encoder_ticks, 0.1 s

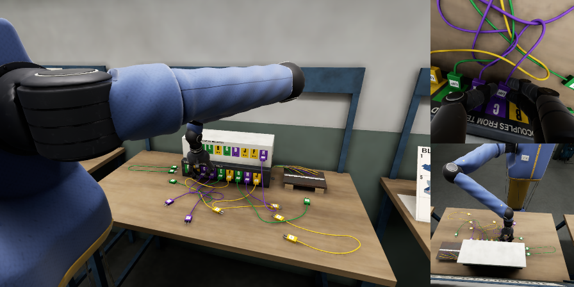R joints 91 37 -115 107 -58 -24 53, 793 -177 47, 34 1 -94, -22 97 -7, 15, tips 0 -20 174, 15 18 176, -15 18 177. Torso joints 814. Base. Camera -222 -562 667, 88 27 -38, 29 -96 -2
3086,2469,741,3261,1384,1773,2647,15,0,-20,174,15,18,176,-15,18,177,814,0,0,2048

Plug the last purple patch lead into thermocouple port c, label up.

3086,2469,741,3261,1385,1774,2647,0,0,7,161,15,-2,168,-15,-4,168,814,0,0,2048
